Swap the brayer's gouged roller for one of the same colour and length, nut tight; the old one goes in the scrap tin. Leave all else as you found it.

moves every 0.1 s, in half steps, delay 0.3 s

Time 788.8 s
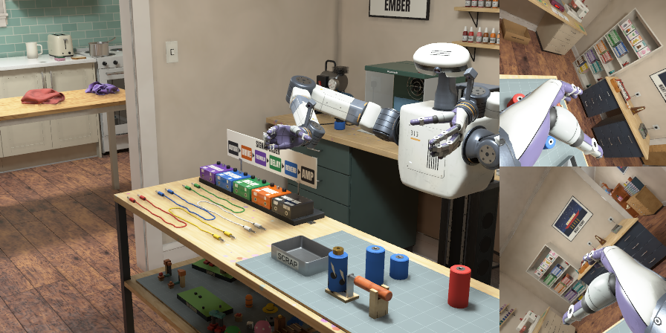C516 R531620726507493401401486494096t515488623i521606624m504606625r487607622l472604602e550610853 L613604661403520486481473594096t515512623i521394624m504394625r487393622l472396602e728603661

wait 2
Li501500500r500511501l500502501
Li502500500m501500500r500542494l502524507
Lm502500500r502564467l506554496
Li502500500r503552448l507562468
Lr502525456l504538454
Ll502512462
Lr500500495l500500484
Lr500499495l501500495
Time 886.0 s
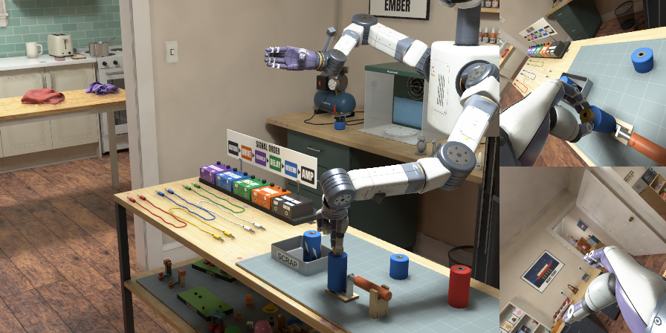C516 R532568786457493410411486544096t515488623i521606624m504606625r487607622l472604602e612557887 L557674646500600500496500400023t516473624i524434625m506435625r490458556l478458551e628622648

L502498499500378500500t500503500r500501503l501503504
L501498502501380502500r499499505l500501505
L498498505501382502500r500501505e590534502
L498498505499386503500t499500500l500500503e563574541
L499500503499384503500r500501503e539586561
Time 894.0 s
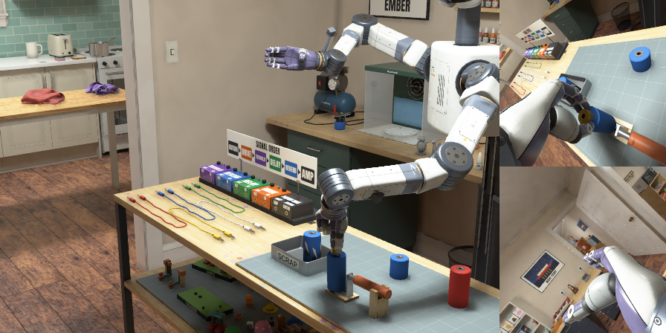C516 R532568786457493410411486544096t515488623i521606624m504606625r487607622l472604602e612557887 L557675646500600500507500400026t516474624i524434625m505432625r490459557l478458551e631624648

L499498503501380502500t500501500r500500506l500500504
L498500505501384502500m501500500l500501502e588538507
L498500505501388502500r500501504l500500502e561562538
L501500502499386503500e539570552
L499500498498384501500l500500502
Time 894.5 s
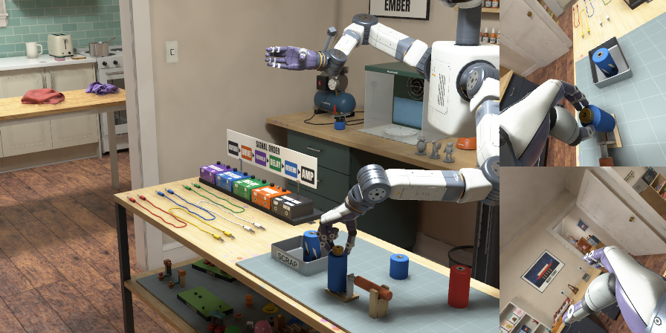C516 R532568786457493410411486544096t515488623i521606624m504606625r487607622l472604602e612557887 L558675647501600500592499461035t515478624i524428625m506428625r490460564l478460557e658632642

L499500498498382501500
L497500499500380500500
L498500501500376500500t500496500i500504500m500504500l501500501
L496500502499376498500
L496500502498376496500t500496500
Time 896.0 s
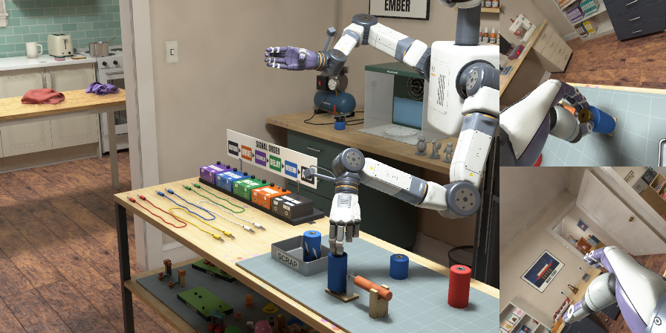C516 R532568786457493410411486544096t515488623i521606624m504606625r487607622l472604602e612557887 L558675647500600500550500587020t517470624i524436624m506434625r490460563l479460557e647654671

L501498497500624500500r500500497l500499498
L501500497503624501500
L501500497503620501500t498487497r500499497l500500498
L499498498501616502500
L498500496501614502500t497487496l500499498e453446466
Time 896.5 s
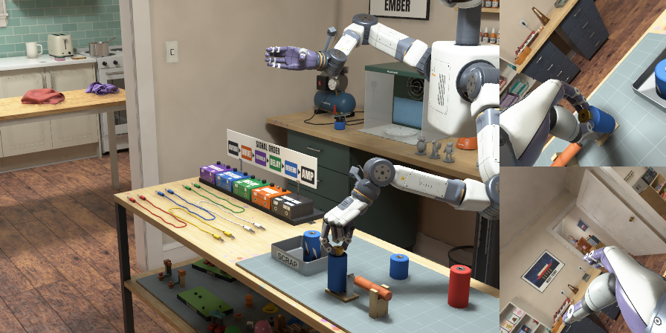C516 R532568786457493410411486544096t515488623i521606624m504606625r487607622l472604602e612557887 L558675647501600499599499510020t517470624i523436625m506435625r490460559l479459554e662642650

L498500496503616501500
L497500495503620501500t498486496i500505499r499499499l500499498
L496500497503624501500
L497500499500624500500
L496500502500620500500t499489497i499504499m500506498r500499499
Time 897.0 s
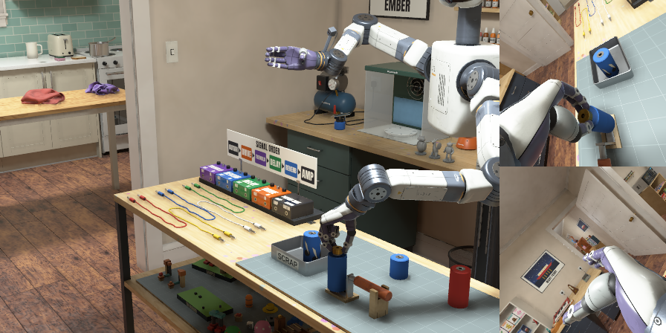C516 R532568786457493410411486544096t515488623i521606624m504606625r487607622l472604602e612557887 L558675646501600499564499423020t515470624i523437625m506434625r490459557l478458552e649630643

L496498502502590499500t500496499i499501500m500502500r500499500
L497498504502552499500t500501500i500499500m500499500r500500501
Lt500503500i500497500m500497500r500501501l500500501
Lt499504500i500495500m500495500
Lt499505500i500493500m500494500r500502503l500500503
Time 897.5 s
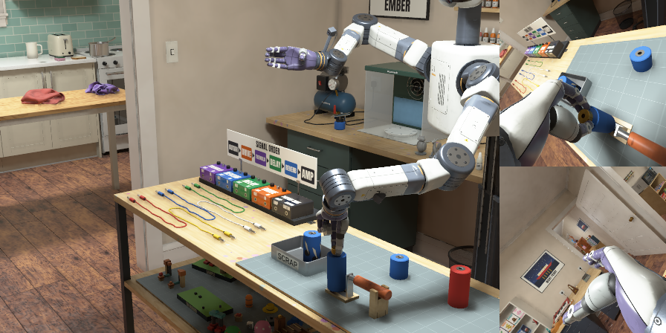C516 R532568786457493410411486544096t515488623i521606624m504606625r487607622l472604602e612557887 L558675646500600500489500401022t516472624i524436625m507434625r490458556l478458551e626622650

Lt499504500m500497500r500501506l501502505
Ll500501503
L500500500500480500500r500500503l501503504
L502500499500436500500r500500502l501502503
L504502498500398500500r500500502
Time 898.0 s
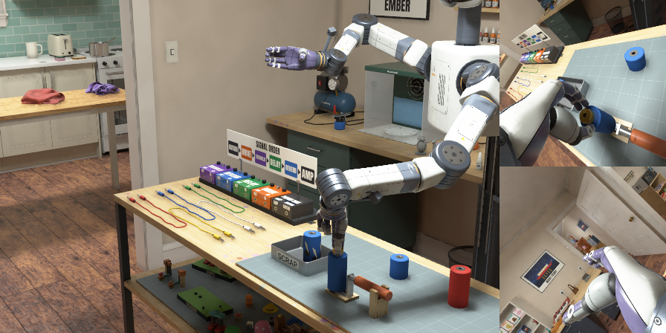C516 R532568786457493410411486544096t515488623i521606624m504606625r487607622l472604602e612557887 L558675647500600500486500401034t515478624i524429625m507428625r490460562l478460555e625622650

L504500498500380500500r500500502l500500502
L502498499501378502500r500500502
L501496502501380502500
L500498504501382502500e592536503
L498498505501382502500e566564535
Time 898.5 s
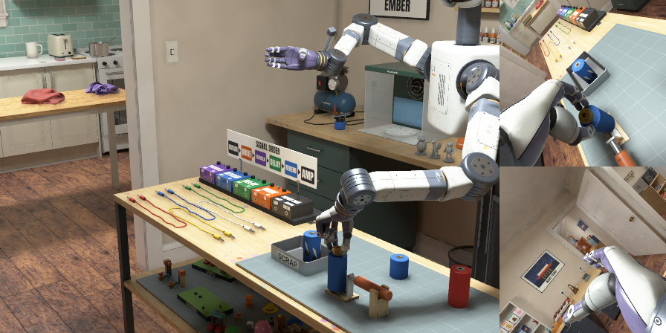C516 R532568786457493410411486544096t515488623i521606624m504606625r487607622l472604602e612557887 L558675646501600499560499420035t515478624i524429625m507428625r490460565l479461559e647630644

L499500503501382502500e543574554
L500500500498380501500
L500500500498376501500
L498502501498376501500
L497500499500376500500t500495500i500504500m500504500
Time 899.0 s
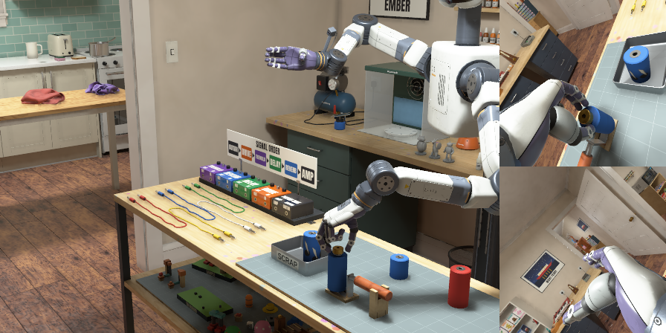C516 R532568786457493410411486544096t515488623i521606624m504606625r487607622l472604602e612557887 L558675647500600500599500517035t515478624i524429625m507428625r490460566l478461559e662642651

L496500502499376498500
L496500502499376498500m500505500
L497500504498376496500t500496500i500504500m500505500
L499500503498388496500t500496500
L498500505498426496500t500501500i500504500
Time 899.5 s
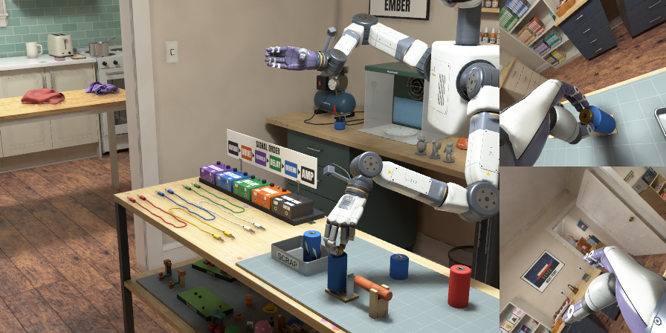C516 R532568786457493410411486544096t515488623i521606624m504606625r487607622l472604602e612557887 L558675647499600501544500590026t515474624i524432625m507432625r490460566l478461559e648654670

L499500503499476498500t501496499i499500500
L501500502501542497500t501491497i499502499m499505497r500500497l501499498
L502500499499594498500t501490497m499505498
L503500501500620500500t499495499i500501500m500504499r500500497l501499497e601498421
L503500501500624500500t498494499i500502500m500504499r500500497
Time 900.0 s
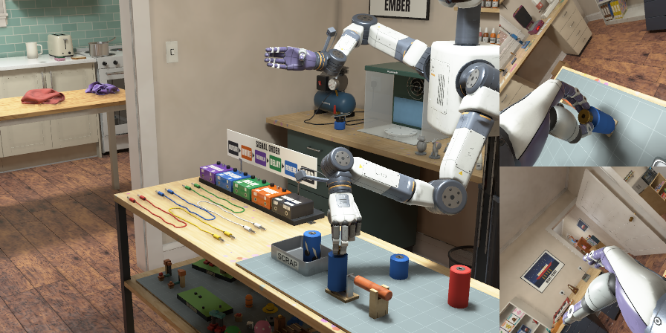C516 R532568786457493410411486544096t515488623i521606624m504606625r487607622l472604602e612557887 L557675647500600500503500600022t516472624i523435625m506434625r490460565l479461559e637654679

L502500499500624500500t498493498i500503499r500500497l500500498
L502500499500624500500t498491498i499504499m500505498r500500497l500500498
L502500499502624499500t498489497m500506498r500500497l500500498
L501500497503624501500t498488497i499505499m500507498l500499498
L500500496503622501500m500507497r500499497l500499498
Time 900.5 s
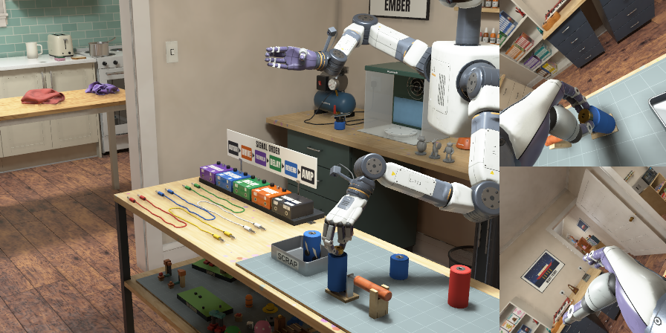C516 R532568786457493410411486544096t515488623i521606624m504606625r487607622l472604602e612557887 L558675647501600499586500550021t517471624i524436625m506435625r490460561l479460555e659650659

L500500496501620502500t498487496i500506498m500508497l500499498e474446455
L498500496501618502500l500499498
L498500496503620501500
L498500496503622501500t497487496i499505499r500498499
L497500499503624501500
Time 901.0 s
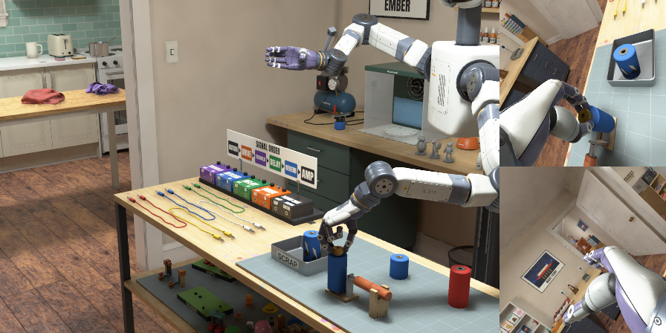C516 R532568786457493410411486544096t515488623i521606624m504606625r487607622l472604602e612557887 L558675647501600499588499453020t516470624i524437624m506435625r490459557l478459552e657635645

L497500499500624500500
L496498500502618499500t498490497i499503499m500506498
L496498502502584499500t500496499i500501499m500502499
Lt500501500i500499500m500499500r500501500
L501500502500472500500t500503500i500496500m500497500
